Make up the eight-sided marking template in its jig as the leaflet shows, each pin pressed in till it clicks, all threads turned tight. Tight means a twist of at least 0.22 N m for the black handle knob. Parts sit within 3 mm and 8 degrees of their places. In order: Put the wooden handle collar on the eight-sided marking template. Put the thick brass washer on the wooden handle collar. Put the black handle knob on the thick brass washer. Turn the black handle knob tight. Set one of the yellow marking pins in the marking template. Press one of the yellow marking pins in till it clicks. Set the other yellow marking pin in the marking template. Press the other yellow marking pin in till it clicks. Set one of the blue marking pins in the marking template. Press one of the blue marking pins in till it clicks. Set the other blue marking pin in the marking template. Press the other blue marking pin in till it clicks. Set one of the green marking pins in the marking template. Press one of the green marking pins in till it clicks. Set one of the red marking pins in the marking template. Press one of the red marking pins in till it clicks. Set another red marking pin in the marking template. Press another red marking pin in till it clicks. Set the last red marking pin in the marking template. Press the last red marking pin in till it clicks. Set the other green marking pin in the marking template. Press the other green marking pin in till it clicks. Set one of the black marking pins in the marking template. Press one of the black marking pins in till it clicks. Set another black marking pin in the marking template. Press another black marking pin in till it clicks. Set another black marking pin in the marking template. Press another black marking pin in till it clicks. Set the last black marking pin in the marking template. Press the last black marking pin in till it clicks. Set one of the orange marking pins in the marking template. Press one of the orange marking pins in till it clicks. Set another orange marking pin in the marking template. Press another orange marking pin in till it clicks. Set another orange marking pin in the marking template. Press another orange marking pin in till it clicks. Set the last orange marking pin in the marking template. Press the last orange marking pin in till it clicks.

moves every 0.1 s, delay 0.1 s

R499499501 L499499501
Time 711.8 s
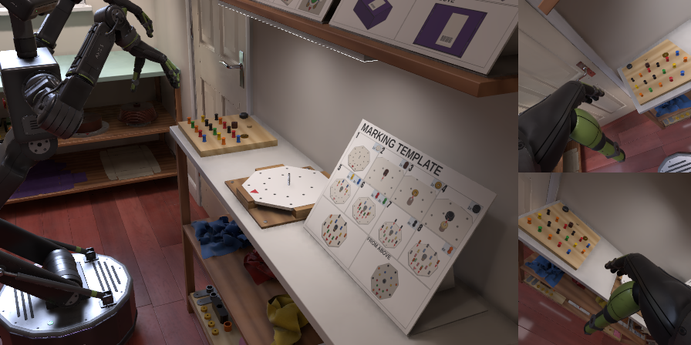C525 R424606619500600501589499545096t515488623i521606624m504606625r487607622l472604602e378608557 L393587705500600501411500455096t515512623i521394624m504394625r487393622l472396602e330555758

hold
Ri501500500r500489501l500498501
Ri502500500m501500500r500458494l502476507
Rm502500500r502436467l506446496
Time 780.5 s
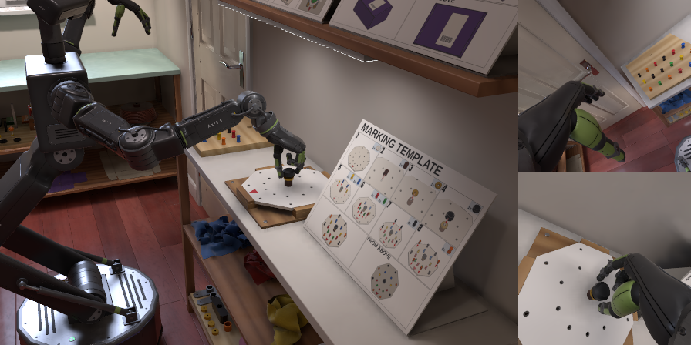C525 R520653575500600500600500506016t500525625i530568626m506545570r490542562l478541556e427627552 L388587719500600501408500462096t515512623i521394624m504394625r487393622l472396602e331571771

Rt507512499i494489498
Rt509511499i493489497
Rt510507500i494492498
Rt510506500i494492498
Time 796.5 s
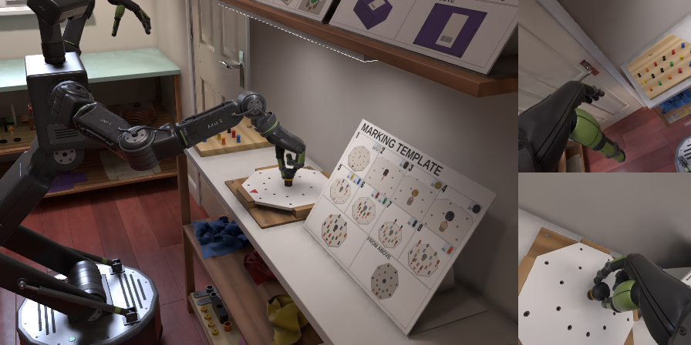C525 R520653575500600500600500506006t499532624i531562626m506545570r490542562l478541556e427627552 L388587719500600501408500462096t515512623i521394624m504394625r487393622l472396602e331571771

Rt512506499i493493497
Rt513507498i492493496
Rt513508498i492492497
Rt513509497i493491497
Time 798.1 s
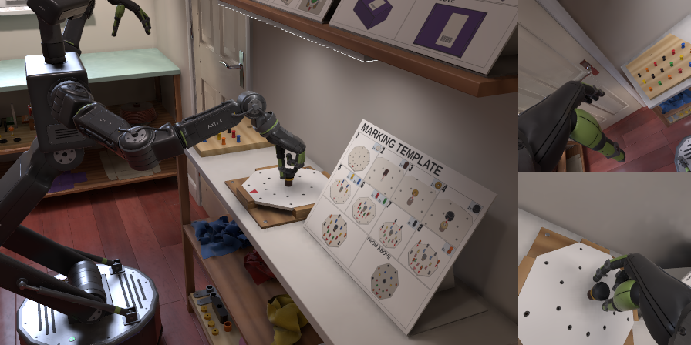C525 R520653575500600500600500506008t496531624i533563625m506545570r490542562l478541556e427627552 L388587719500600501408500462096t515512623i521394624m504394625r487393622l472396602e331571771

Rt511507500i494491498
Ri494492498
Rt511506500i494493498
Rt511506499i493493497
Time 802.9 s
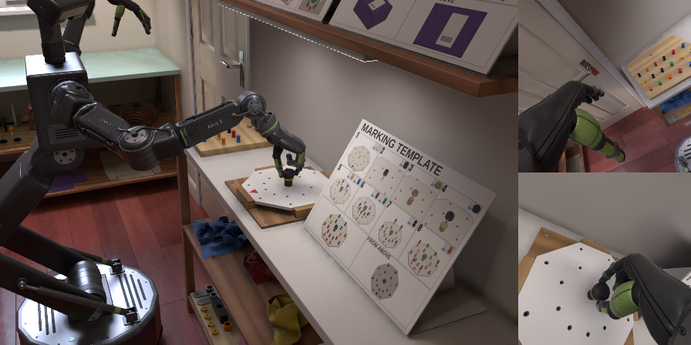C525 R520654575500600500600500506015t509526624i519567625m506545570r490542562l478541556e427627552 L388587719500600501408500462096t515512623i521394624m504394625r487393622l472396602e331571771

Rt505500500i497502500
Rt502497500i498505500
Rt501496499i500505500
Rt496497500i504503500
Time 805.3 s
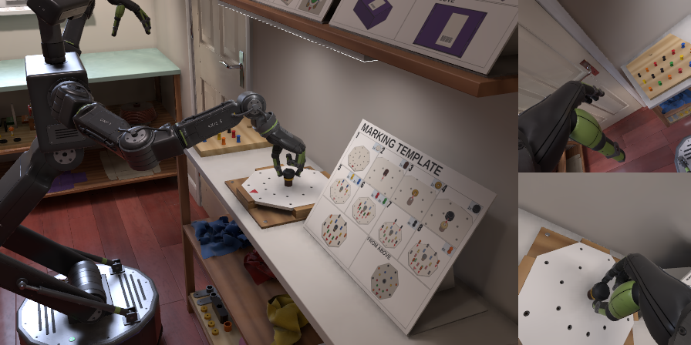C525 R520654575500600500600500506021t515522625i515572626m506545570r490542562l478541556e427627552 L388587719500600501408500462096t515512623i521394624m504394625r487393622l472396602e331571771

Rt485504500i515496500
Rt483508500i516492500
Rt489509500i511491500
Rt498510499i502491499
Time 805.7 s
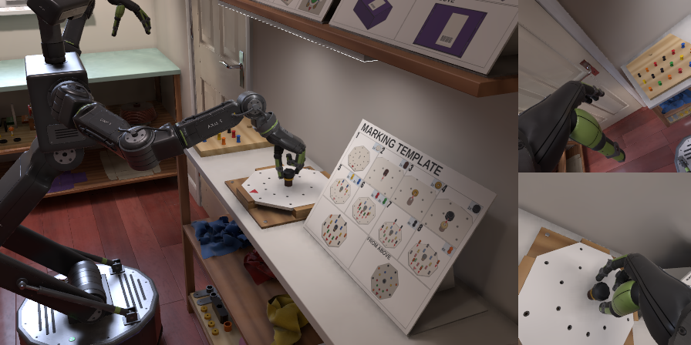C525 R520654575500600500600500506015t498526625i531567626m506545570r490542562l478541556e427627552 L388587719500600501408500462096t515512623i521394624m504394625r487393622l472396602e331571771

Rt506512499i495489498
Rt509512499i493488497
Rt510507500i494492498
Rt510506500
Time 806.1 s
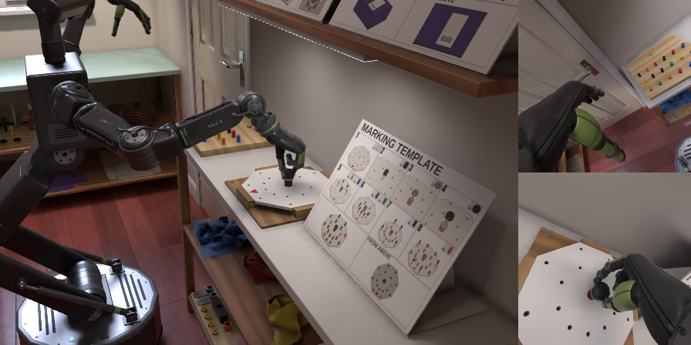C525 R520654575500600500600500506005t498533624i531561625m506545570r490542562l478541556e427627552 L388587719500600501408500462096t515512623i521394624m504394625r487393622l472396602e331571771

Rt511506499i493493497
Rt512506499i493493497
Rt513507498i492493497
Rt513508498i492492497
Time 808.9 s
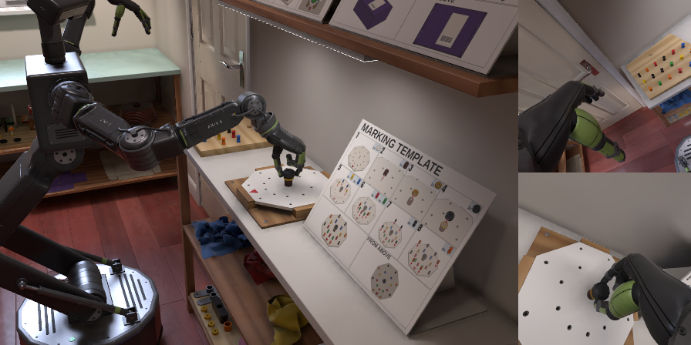C525 R520654575500600500600500506016t514525625i516568625m506545570r490542562l478541556e427627552 L388587719500600501408500462096t515512623i521394624m504394625r487393622l472396602e331571771

Rt501496500i499505500
Rt497497500i503503500
Rt490500500i510500500
Rt484505500i516495500
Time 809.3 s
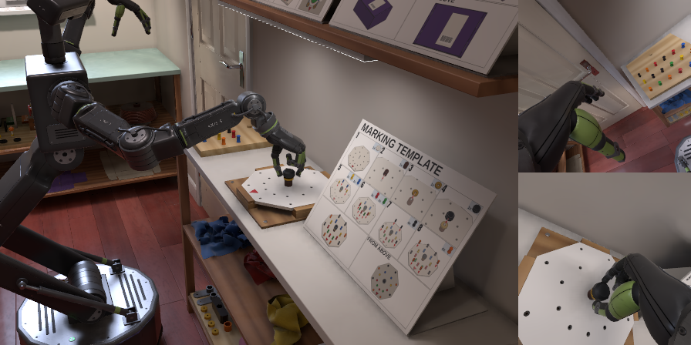C525 R520654575500600500600500506022t513521625i517573625m506545570r490542562l478541556e427627552 L388587720500600501408500462096t515512623i521394624m504394625r487393622l472396602e331571771

Rt484508500i516492500
Rt491509500i509492500
Rt500510500i500490499
Rt507512499i494488498
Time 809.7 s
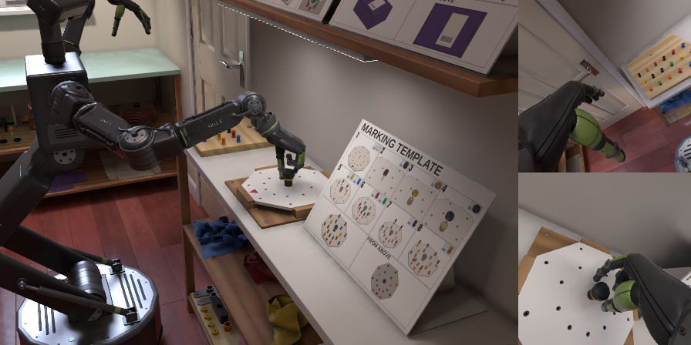C525 R520654575500600500600500506010t496529625i534564626m506545570r490542562l478541556e427627552 L388587719500600501408500462096t515512623i521394624m504394625r487393622l472396602e331571771

Rt509512499i493488497
Rt510507500i494492498
Rt510506499i494493497
Rt511506499i493493497
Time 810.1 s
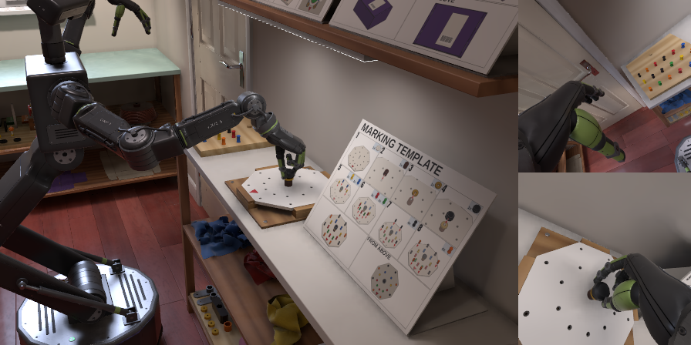C525 R520654575500600500600500506006t499532625i530562626m506545570r490542562l478541556e427627552 L388587719500600501408500462096t515512623i521394624m504394625r487393622l472396602e331571771

Rt512506498i493493496
Rt512507498i492493497
Rt513508498i492492497
Rt512510497i492491497
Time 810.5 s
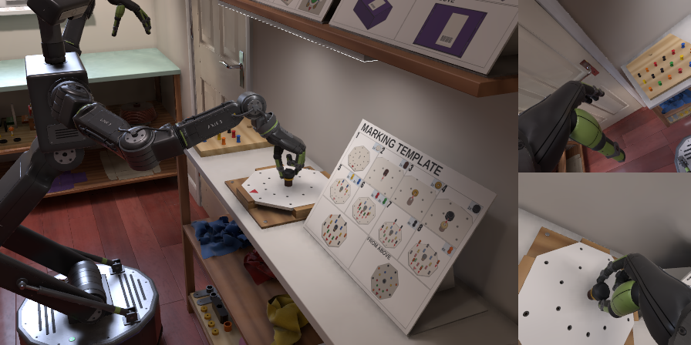C525 R520654575500600500600500506013t505527625i524566625m506545570r490542562l478541556e427627552 L388587719500600501408500462096t515512623i521394624m504394625r487393622l472396602e331571771

Rt512511497i494490497
hold
Rt504499500i498503500
Rt502496499i499505500
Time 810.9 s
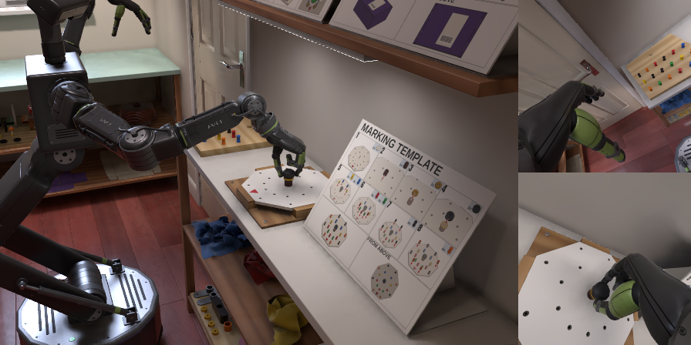C525 R520654575500600500600500506016t514525625i516567625m506545570r490542562l478541556e427627552 L388587719500600501408500462096t515512623i521394624m504394625r487393622l472396602e331571771

Rt499496499i500505500
Rt493498500i507502500
Rt486503500i514498500
Rt483508500i517493500
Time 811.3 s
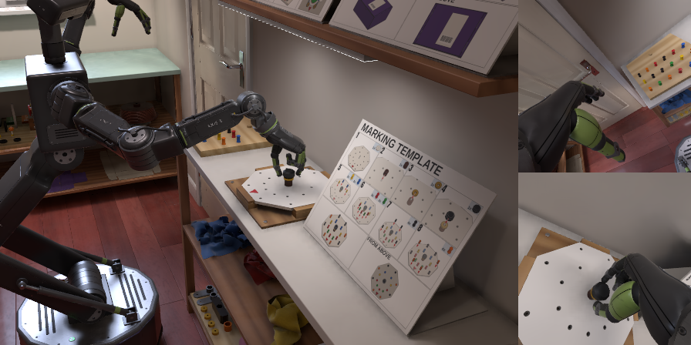C525 R520653575500600500600500506022t511521624i519572625m506545570r490542562l478541556e427627552 L388587720500600501408500462096t515512623i521394624m504394625r487393622l472396602e331571771

Rt487510500i512491500
Rt496510500i504491499
Rt505511499i496489498
Rt509512499i493488497
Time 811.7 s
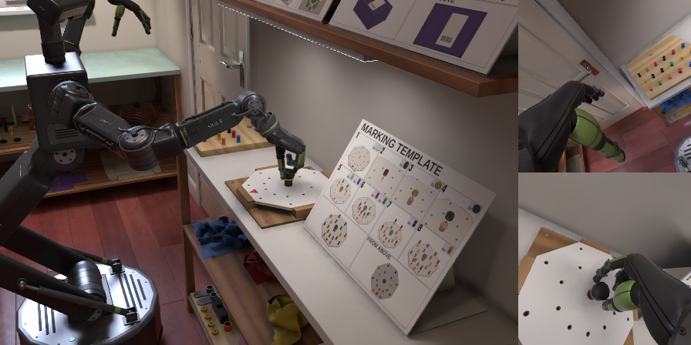C525 R520654575500600500600500506007t497531625i533563625m506545570r490542562l478541556e427627552 L388587719500600501408500462096t515512623i521394624m504394625r487393622l472396602e331571771

Rt510507500i493491498
hold
Rt511505499i493492497
Rt512506499i493492497
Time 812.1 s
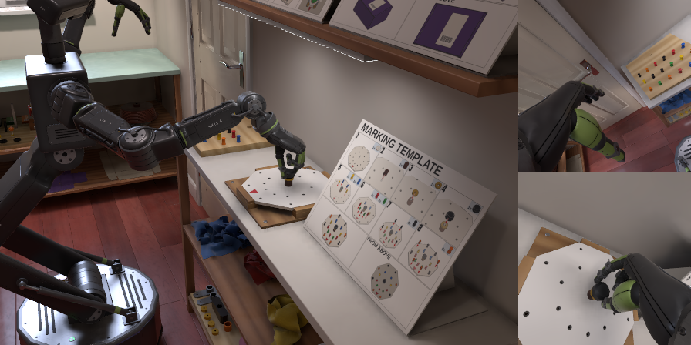C525 R520654575500600500600500506007t500532625i530563626m506545570r490542562l478541556e427627552 L388587719500600501408500462096t515512623i521394624m504394625r487393622l472396602e331571771

Rt513506498i492492497
Rt513508498i492492497
Rt513509498i492491497
Rt512510497i493490497
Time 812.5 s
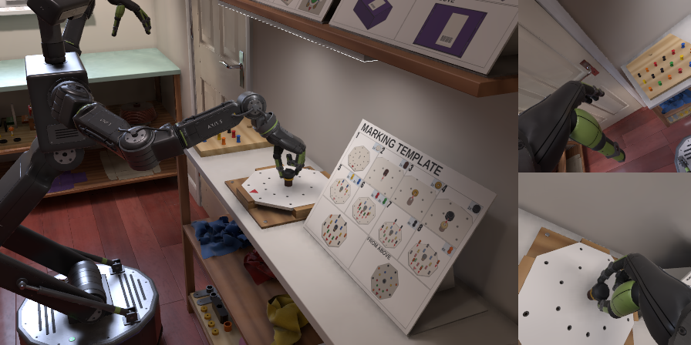C525 R520654575500600500600500506013t507527625i522567626m506545570r490542562l478541556e427627552 L388587719500600501408500462096t515512623i521394624m504394625r487393622l472396602e331571771

hold
Rt505499500i496501500
Rt503496500i498504500
Rt503496500i499505500
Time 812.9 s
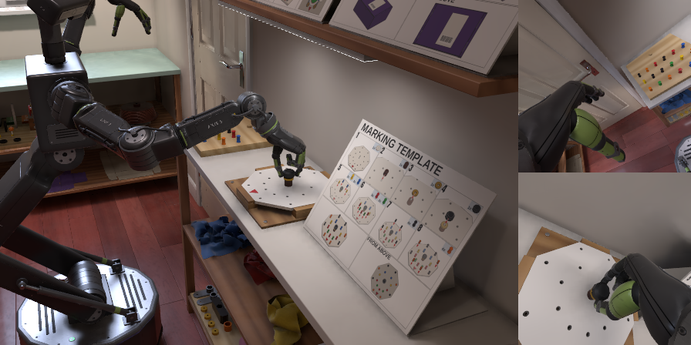C525 R520654575500600500600500506017t513524625i515569626m506545570r490542562l478541556e427627552 L388587719500600501408500462096t515512623i521394624m504394625r487393622l472396602e331571771

Rt497497500i504503500
Rt489501500i511500500
Rt483506500i516495500
R499499501t484509499i515492499
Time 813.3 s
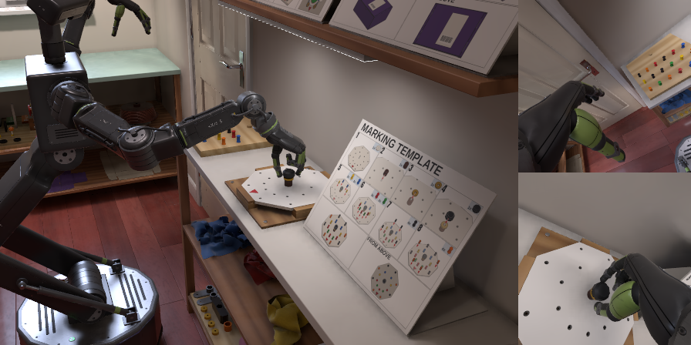C525 R520654575500600500600500506021t508522625i522572626m506545570r490542562l478541556e427627552 L388587719500600501408500462096t515512623i521394624m504394625r487393622l472396602e331571771

Rt492510499i507491499
Rt502511500i499490499
Rt509512500i494488498
Rt511508500i494491498
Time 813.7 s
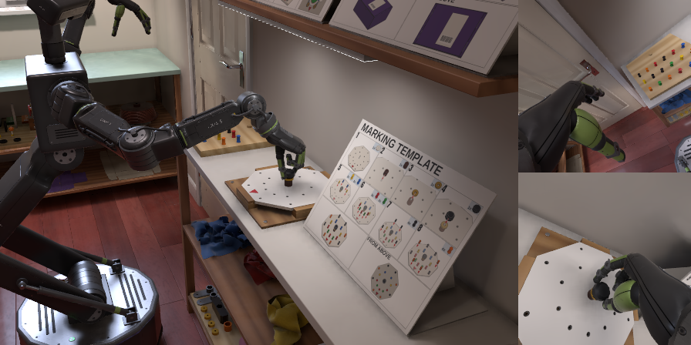C525 R520654575500600500600500506006t497532624i532562625m506545570r490542562l478541556e427627552 L388587719500600501408500462096t515512623i521394624m504394625r487393622l472396602e331571771

hold
Rt510506499i494493497
Rt511506499i493493497
Rt512506499i492493497
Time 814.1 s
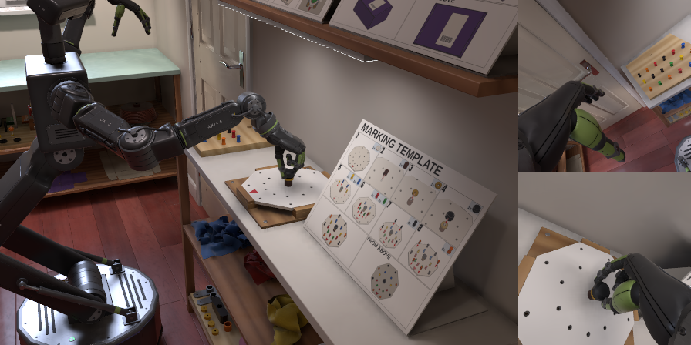C525 R520654575500600500600500506006t500532624i529562625m506545570r490542562l478541556e427627552 L388587719500600501408500462096t515512623i521394624m504394625r487393622l472396602e331571771

Rt514506498i492493497
Rt514507498i492492497
R499498500499501500500t515508498i493491497
Ri494491497
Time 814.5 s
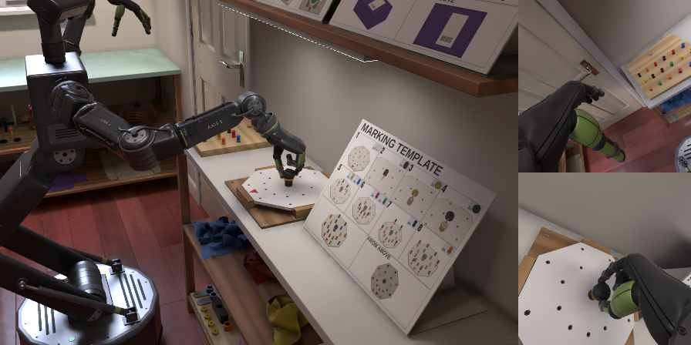C525 R521654576500600500600500506013t505527624i521566625m506545570r490542562l478541556e427627552 L388587719500600501408500462096t515512623i521394624m504394625r487393622l472396602e331571771

Rt509511498
Rt508506499i497495499
Rt507499500i498502500
Rt507495500i498506500
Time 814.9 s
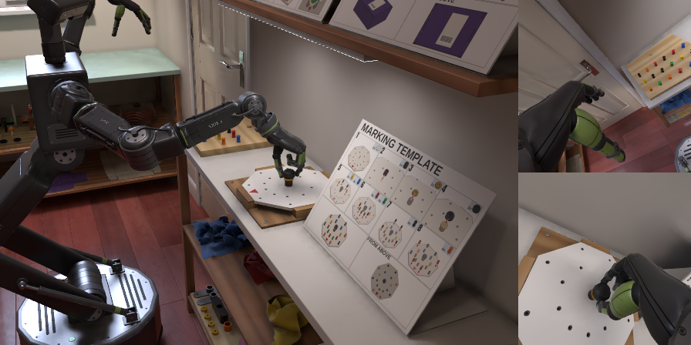C525 R521654575500600500600500506016t509525624i516568625m506545570r490542562l478541556e427627552 L388587719500600501408500462096t515512623i521394624m504394625r487393622l472396602e331571771

hold
hold
hold
hold
hold
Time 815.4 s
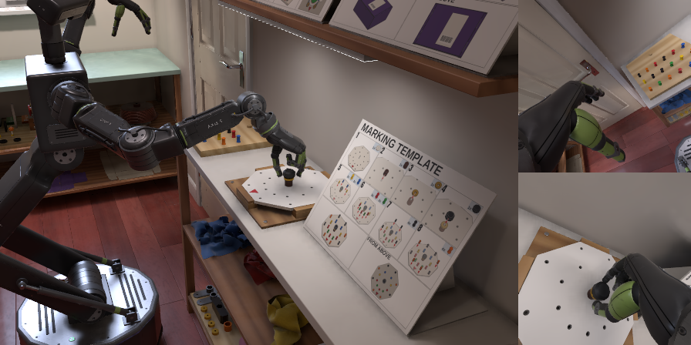C525 R520654575500600500600500505023t515521624i515573625m506545570r490542562l478541556e427627552 L388587719500600501408500462096t515512623i521394624m504394625r487393622l472396602e331571771

Rm500500502r500500502l500499501
Rl500500502
Rt500501500i500499500m500499504r500499504l501498503
Rt500505500i500495500
R499498500
R500498500i500495500l500500501
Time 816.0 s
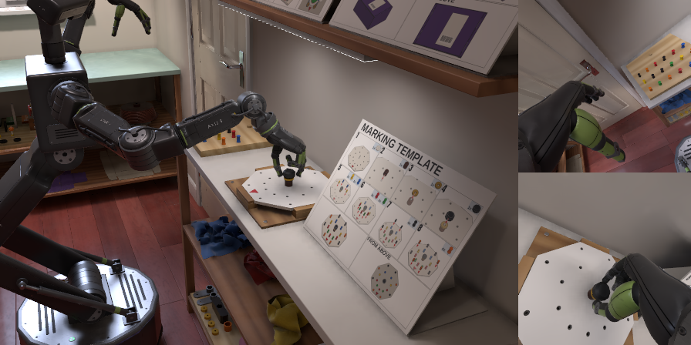C525 R520654575500600500600500505019t515523624i515571625m506543574r490541566l479539559e427627552 L388587719500600501408500462096t515512623i521394624m504394625r487393622l472396602e331571771

Rt500499500
R499498501500503500500t501512497i502488497m500500499r500500498l500500499
R499498500500509499500t502524493i504478493m500500497r500500497l501500497
R499498500500513499500t503532489i505471489
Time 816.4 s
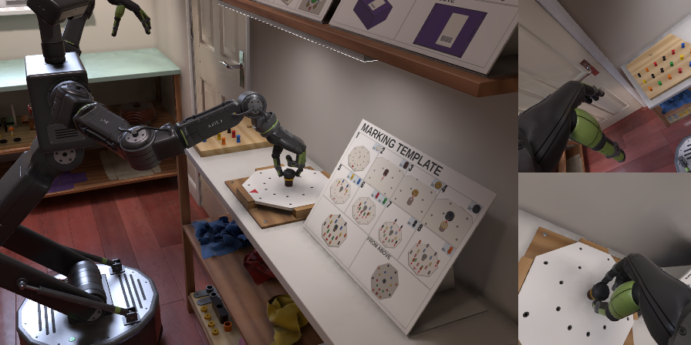C525 R521654575500600500600500502016t515524624i515568625m506543574r490541565l479539559e427627552 L388587719500600501408500462096t515512623i521394624m504394625r487393622l472396602e331571771

R499497501500514500500i504472489m500500497r500500497l501501497
R499497502500513500500t505533488i503470488m500500497r500500497
R499498501500513499500t507532488m500500497l500500498
R499498500500512500500t509534487i504470487m500500497r500500497l500500498
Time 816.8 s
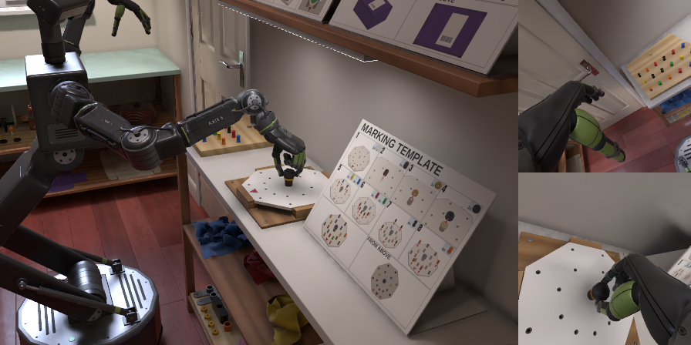C525 R521654575500600500598500482014t511526624i517567625m507543570r490541562l479540556e428627553 L388587719500600501408500462096t515512623i521394624m504394625r487393622l472396602e331571771

R499497501500512500500t510534487i502470487m500500497l500500498
R499497501500511500500m500500497r500500497l500501498
R499498501499510500500t511534487m500500497r500501497l500501498
R499498500499510500500
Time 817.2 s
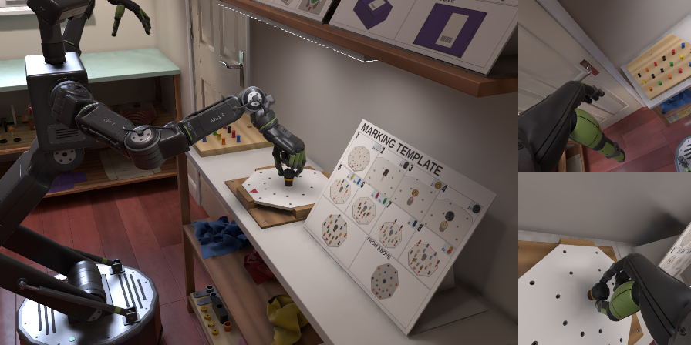C525 R521654575500600500594500466014t510526624i518566625m507543566r490540559l479540553e430628555 L388587719500600501408500462096t515512623i521394624m504394625r487393622l472396602e331571771

R499497500500510499500t514534486m500501498l500501498
R499497500500508499500t515534486m500501498r499501499
R499497500500505500500
R499497500500504500500t516534486m500501499r499501499
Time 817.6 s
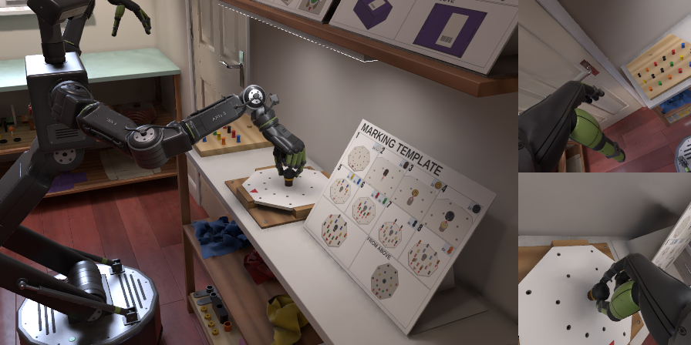C525 R520654575500600500589500455014t509526624i518566625m507544563r490542557l478541551e431628557 L388587719500600501408500462096t515512623i521394624m504394625r487393622l472396602e331571771

R499497500500504500500
R499497500500504500500
R499497501500504500500t516534486r500501499
R499497501499504500500
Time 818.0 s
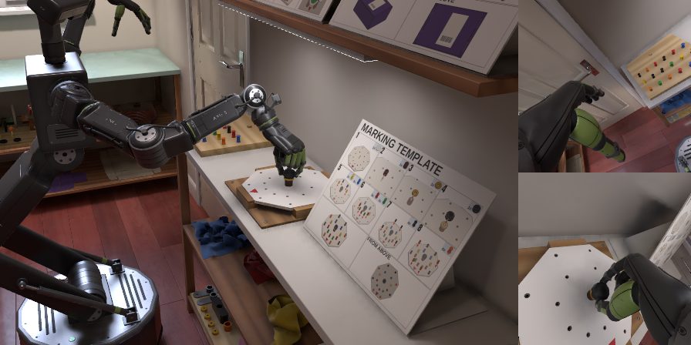C525 R520654575500600500587500450014t511526624i518566625m507545563r490542556l478541551e432628557 L388587719500600501408500462096t515512623i521394624m504394625r487393622l472396602e331571771

R499498501499504500500t517534485
R499498501500504500500
R499498501500504500500
R499498501500503500500
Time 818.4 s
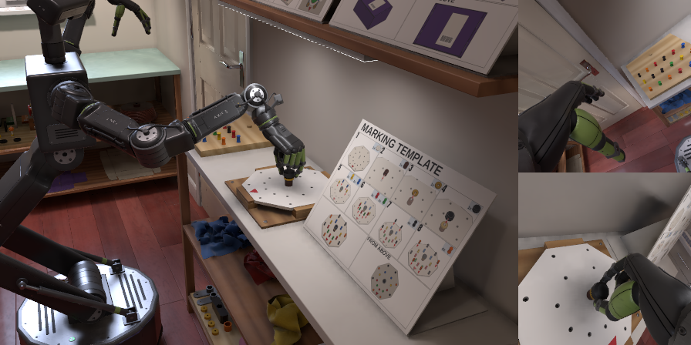C525 R520654575500600500584500446015t515526624i518566625m507545563r490543556l478541551e432628558 L388587719500600501408500462096t515512623i521394624m504394625r487393622l472396602e331571771

R500497501500504500500
R500497501500504499500
R499497501500504499500
R499498501500504500500
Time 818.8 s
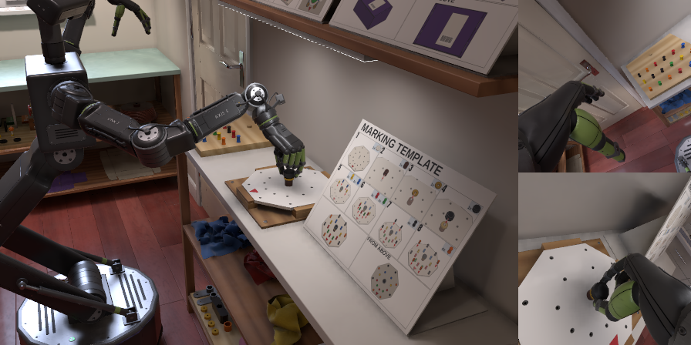C525 R520654575500600500582500443015t515526624i518566625m507545563r490543556l478541551e433628559 L388587719500600501408500462096t515512623i521394624m504394625r487393622l472396602e331571771

R500498501500504500500
R499498501500504500500t514534486
R499498501500504500500
R500498501500504500500
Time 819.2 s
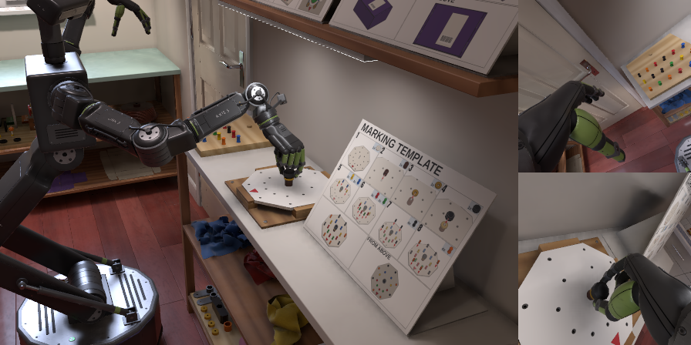C525 R520654575500600500579500439015t516526624i518566625m507545563r490543556l478541551e433628560 L388587719500600501408500462096t515512623i521394624m504394625r487393622l472396602e331571771

R500497501500504500500
R499497501500504500500
R499499501500500500500
hold
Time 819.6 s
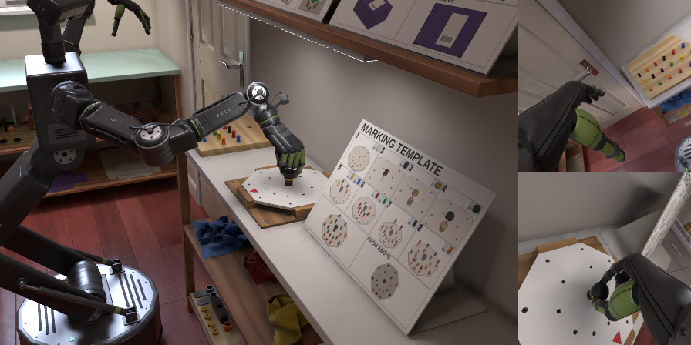C525 R520654575500600500577500436015t517526624i518566625m507545563r490543556l478541551e434628561 L388587719500600501408500462096t515512623i521394624m504394625r487393622l472396602e331571771

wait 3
Rt511533487i502471488
Rt506517496i500486496
Rt500499500i499500500
Rt500498500i499502500
R499498501t501496500i501504500
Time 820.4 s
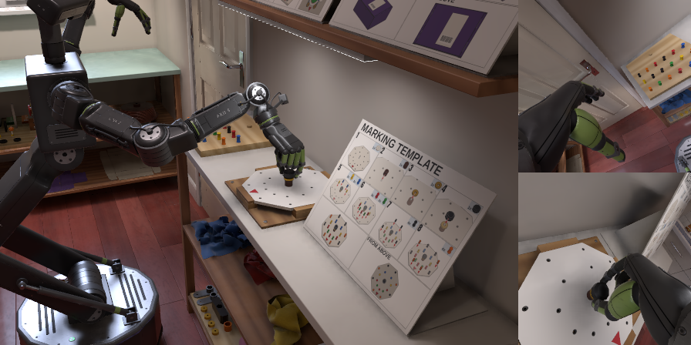C525 R520654575500600500578500437017t517524624i518567625m507545563r490543556l478541551e434628561 L388587719500600501408500462096t515512623i521394624m504394625r487393622l472396602e331571771

Rt500490499i500511500m500499503r500498502l500499502
Rt499490500i499512500m500498507r500499504l500499503
Rt498494500i497506500m500498507r500497505l501498506
R499498500t499499500m500499507r500499506l500500504
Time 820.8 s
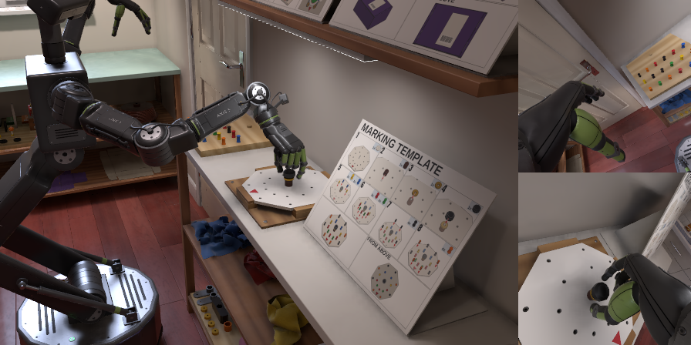C525 R520654575500600500578500437031t517514624i517578625m507543567r490541558l478540553e434628561 L388587719500600501408500462096t515512623i521394624m504394625r487393622l472396602e331571771

Rt499502500m500500505r500500504l500500502
R499497500r500500504l500500502
R498494500m500501502r500500502
R498488501r500500502
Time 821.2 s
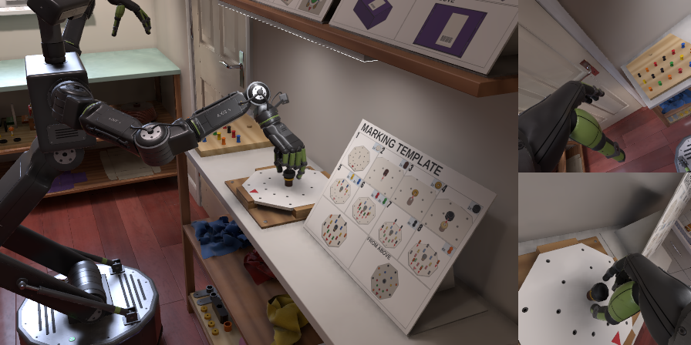C525 R520653575500600500578500437030t516515624i515578625m507543573r490540564l478540557e434628561 L388587719500600501408500462096t515512623i521394624m504394625r487393622l472396602e331571771

R499483501r500500502l501500502
R499481501
R499485500r500500501
R499492500l500499501
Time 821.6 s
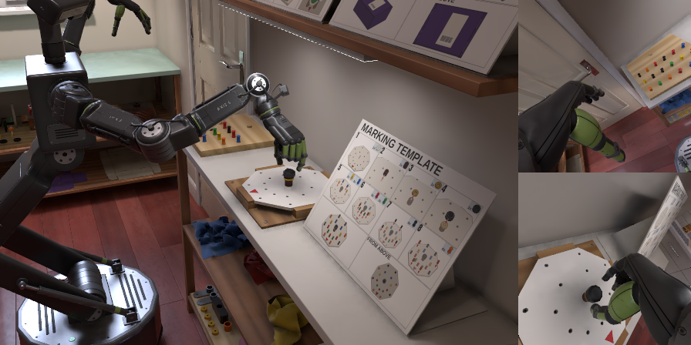C525 R520647575500600500578500437030t516516624i515578625m507544574r490540566l479540559e435626562 L388587719500600501408500462096t515512623i521394624m504394625r487393622l472396602e331571771

hold
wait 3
Ri500501500
Rt499497501i501505501m499500506
Rt499488502i503515502m499505525
